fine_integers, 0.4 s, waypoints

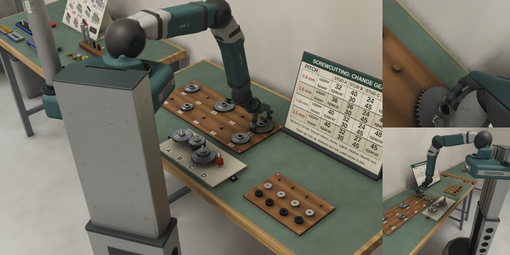R 559 -245 7, 2 -1 -100, 89 -46 2, 23, tips 17 20 106, 16 73 108, 6 43 74. Base. Camera -1077 -696 1173, 75 35 -56, 36 -93 -9
55905,-24480,730,26708,16148,195,2262,1655,2046,10640,1646,7298,10788,647,4319,7418,0,0,0

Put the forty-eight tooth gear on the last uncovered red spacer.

55935,-24480,390,26687,16148,229,1799,1749,2542,10615,1751,6774,10773,648,4320,7429,0,0,1
